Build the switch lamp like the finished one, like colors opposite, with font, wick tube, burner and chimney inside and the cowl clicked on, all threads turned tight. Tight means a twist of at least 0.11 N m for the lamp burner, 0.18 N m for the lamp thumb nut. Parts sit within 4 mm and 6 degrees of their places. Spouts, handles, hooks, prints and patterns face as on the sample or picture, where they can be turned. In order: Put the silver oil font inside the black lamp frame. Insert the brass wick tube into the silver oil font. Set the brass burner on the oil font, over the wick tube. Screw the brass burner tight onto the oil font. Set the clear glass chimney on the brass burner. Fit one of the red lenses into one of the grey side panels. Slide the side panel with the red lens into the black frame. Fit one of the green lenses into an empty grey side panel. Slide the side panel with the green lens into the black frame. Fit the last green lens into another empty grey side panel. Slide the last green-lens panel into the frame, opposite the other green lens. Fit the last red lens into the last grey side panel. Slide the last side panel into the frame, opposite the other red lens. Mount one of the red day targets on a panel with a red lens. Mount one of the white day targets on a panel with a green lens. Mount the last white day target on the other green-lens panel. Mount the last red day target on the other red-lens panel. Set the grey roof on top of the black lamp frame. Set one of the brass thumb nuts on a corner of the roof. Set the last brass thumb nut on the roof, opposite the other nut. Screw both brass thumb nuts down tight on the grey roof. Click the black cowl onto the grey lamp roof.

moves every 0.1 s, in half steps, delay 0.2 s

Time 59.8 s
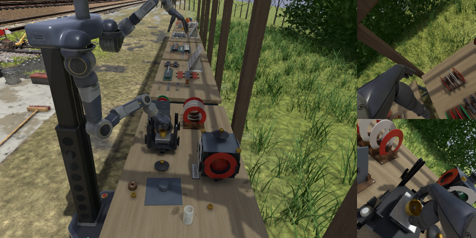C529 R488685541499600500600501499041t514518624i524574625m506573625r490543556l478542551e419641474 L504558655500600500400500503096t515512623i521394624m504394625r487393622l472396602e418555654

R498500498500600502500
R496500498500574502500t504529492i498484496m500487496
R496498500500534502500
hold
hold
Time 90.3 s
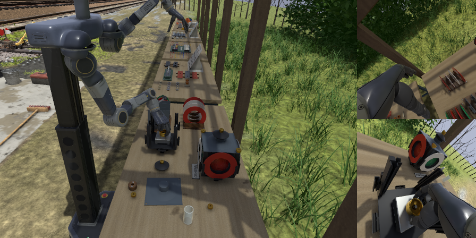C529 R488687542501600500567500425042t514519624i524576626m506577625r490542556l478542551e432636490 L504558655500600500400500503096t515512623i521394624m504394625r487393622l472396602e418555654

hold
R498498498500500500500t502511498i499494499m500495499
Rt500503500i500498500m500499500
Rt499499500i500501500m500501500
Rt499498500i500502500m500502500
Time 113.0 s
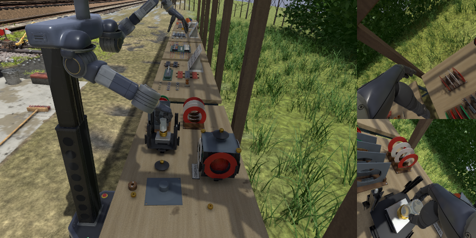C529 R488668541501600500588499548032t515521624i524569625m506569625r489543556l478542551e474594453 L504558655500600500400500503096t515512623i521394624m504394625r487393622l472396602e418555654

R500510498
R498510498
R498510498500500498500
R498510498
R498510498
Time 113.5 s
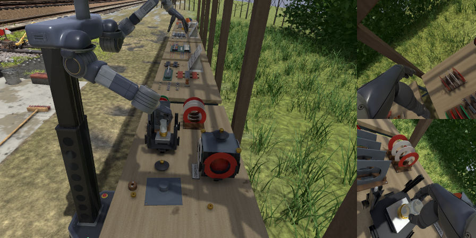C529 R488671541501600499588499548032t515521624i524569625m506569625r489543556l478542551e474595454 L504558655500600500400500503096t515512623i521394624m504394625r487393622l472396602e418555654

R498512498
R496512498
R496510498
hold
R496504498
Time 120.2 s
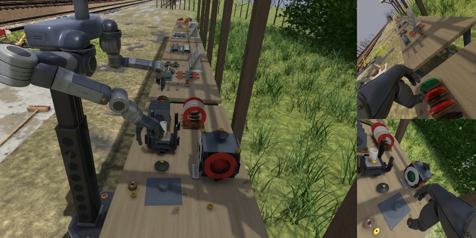C529 R478637446500600499588500547058t515510624i524583625m506583625r490540566l479539559e392551403 L479669667500600503495503400028t515475625i523432625m506432625r490460566l478461560e399611640

L498524500
L496506500500500500500
hold
hold
hold
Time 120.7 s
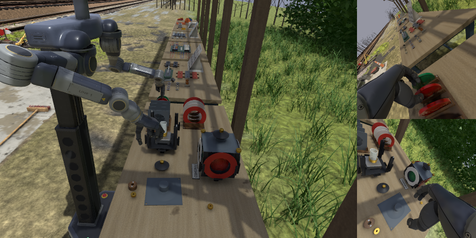C529 R478637446500600499588500547058t515510624i524583625m506583625r490540566l479539559e392550403 L479682667500600504497504400028t515475625i523432625m506432625r490460566l478461560e400615637

hold
R498500502
L498496500
hold
hold
hold
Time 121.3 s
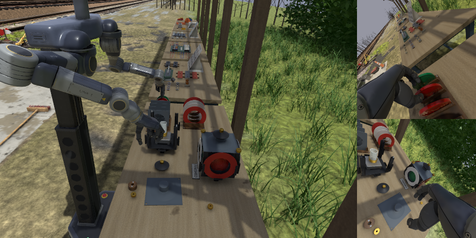C529 R478637446500600499588500547058t515510624i524583625m506583625r490540566l479539559e393550403 L479681667500600504497504400028t515475625i523432625m506432625r490460566l478461560e400615638

L498512500t500494500i500504500m500504500
L500524498
L500530498t500494500i500505500m500504500
L500530498t500495500i500505500m500504500
L500522498t500495500i500505500m500504500
L498510500t500495500i500505500m500504500
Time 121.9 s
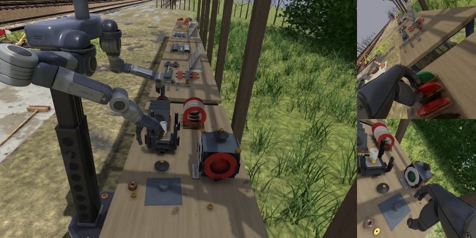C529 R478637446500600499588500547058t515510624i524583625m506583625r490540566l479539559e393550403 L479686667500600504497504400019t515469625i523436625m506436625r490460566l478461560e401616636

Lt500495500i500505500m500504500
Lt500495500i500505500m500504500
L498500500t500495500i500505500m500504500
Lt500500499i500500499m500505500
Lt501486495i499506498m500505498
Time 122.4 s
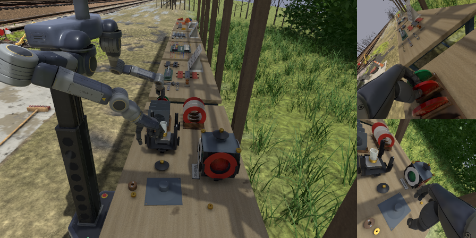C529 R478637446500600499588500547058t515510624i524583625m506583625r490540566l479539559e393550403 L479689667500600504497504400006t515463625i524443626m506442625r490460566l478461560e402617635

Lt505463481i496517492m499515491r500500497l501500498
Lt509447462i494527485m498523483
L498498500t511446456i494530482m498526481r500500497l501500497
L496490500t511447457i494531482m498527481r500500497l501500497
L496480500r500500497
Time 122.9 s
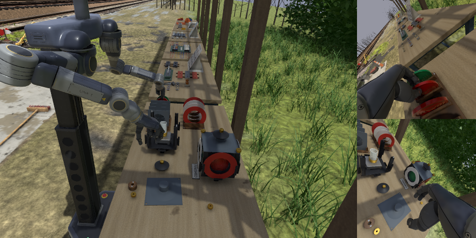C529 R478637446500600499588500547058t515510624i524583625m506583625r490540566l479539559e393550403 L479689667500600504497504400001t515460624i522444625m506444625r490460564l479461558e402618635

L498472500t510448458r500500497l500500498
L498468500r500500497l500500498e498486510
L498478500
Lr500499497l500499498
hold
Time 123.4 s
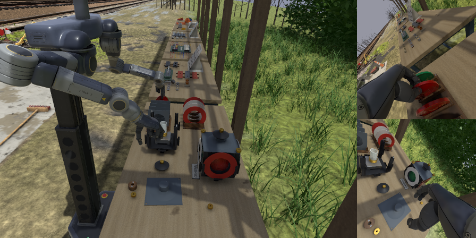C529 R478637446500600499588500547058t515510624i524583625m506583625r490540566l479539559e393550403 L479684667500600504497504400001t516460624i524444625m507444625r491460560l479461554e401616637

hold
Lr499499499l500499499
hold
hold
Lr500499499l500499499
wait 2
L498474498
L498446498
L498418500e492474520
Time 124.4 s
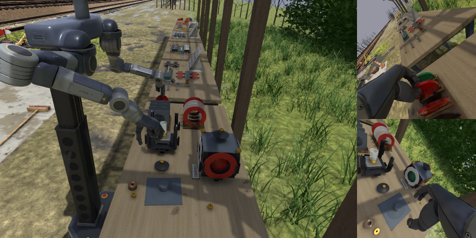C529 R478637446500600499588500547058t515510624i524583625m506583625r490540566l479539559e393550403 L479683667500600504497504400001t516460624i524444625m507444625r490458556l478458551e401615637

L496402498e494468524
L496406480e498474520
L497422460e506484512
L497448430e512498502
L498470406e520512494
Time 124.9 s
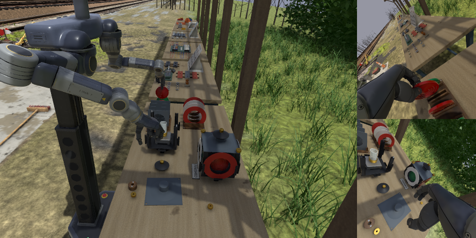C529 R478637446500600499588500547058t515510624i524583625m506583625r490540566l479539559e393550403 L479662665501600504497504400001t516460624i524444625m507444625r490458556l478458551e399609641

R498500500 L496482394500498500500e528522489
L496488396e536524487
L496502414e532524485
L495516436e524522484
L497532464
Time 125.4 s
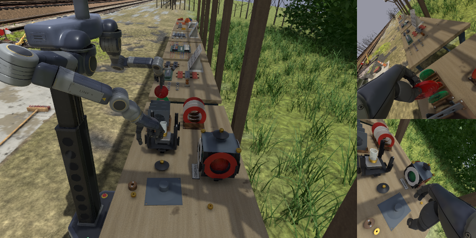C529 R478637446500600499588500547058t515510624i524583625m506583625r490540566l479539559e393550403 L479653641501600504498504400001t516460624i524444625m507444625r490458556l478458551e405612640

L498540486
L498526498
hold
hold
hold
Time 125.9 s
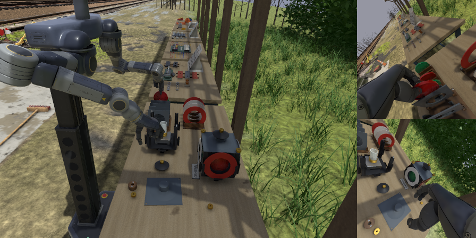C529 R478637446500600499588500547058t515510624i524583625m506583625r490540566l479539559e393550403 L478661632500600504498504400001t516460624i524444625m507444625r490458556l478458551e407617636

hold
hold
L498498502
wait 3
L498502500
L498506498502500500500
L498508496t509448459r500499500
L498510496
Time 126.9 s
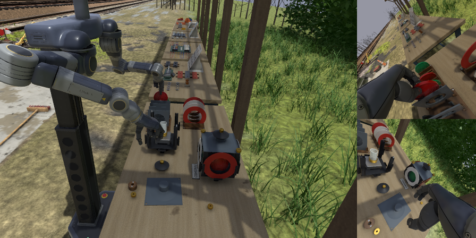C529 R478637446500600499588500547058t515510624i524583625m506583625r490540566l479539559e393550403 L478661632500600504498504400001t516460624i524444625m507444625r490458556l478458551e407617636

L496510498
L496510498
L498510500
L498510500
L498510500
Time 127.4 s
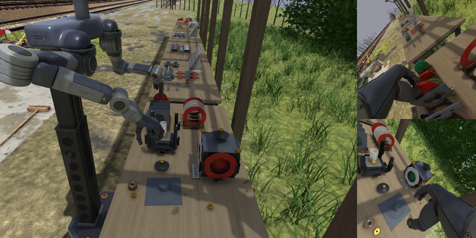C529 R478637446500600499588500547058t515510624i524583625m506583625r490540566l479539559e393550403 L478664631500600505498505400001t515460624i524444625m507444625r490457556l478458551e407618635

L498508500
L498504500
hold
hold
L498512500
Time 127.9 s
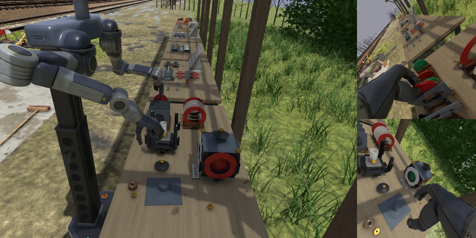C529 R478637446500600499588500547058t515510624i524583625m506583625r490540566l479539559e393550403 L478666631500600505498505400001t515460624i524444625m507444625r490457556l478458551e407619635

L498524500
L496524496500498500500e504504496
L498516490e506502496
L498510486e506504494
L498504486e506506494
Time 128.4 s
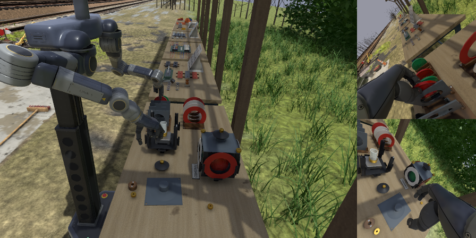C529 R478637446500600499588500547058t515510624i524583625m506583625r490540566l479539559e393550403 L478671630500600505499505400001t515460624i524444625m507444625r490457556l478458551e407619634

L496502490m497528480e504504498
hold
hold
L498498496
Lt506462477i497512495m499510495l501500500
Lt500498497i500501500m500501500
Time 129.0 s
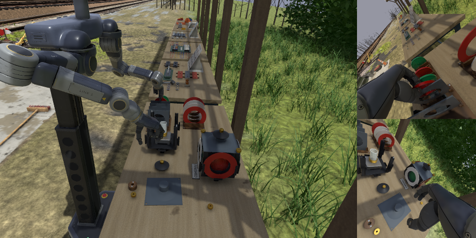C529 R478637447500600499588500547058t515510624i524583625m506583625r490540566l479539559e393550403 L478672629500600505499505400001t515460624i524444625m506444625r490457556l478458551e408620633

Lt499525499i500501500m500501500
Lt500523498
Lt500518498
Lt498511500
Lt498501502
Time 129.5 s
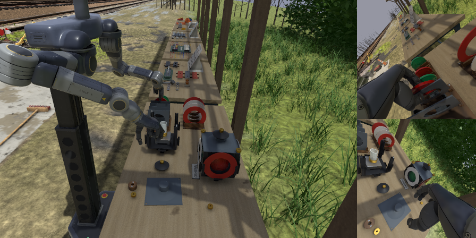C529 R478637447500600499588500547058t515510624i524583625m506583625r490540566l479539559e393550403 L478672628500600505499505400022t515479622i525442626m507442626r490457556l479458551e408620633

Lt499498503
Lt500495502
hold
Lt500498500
hold
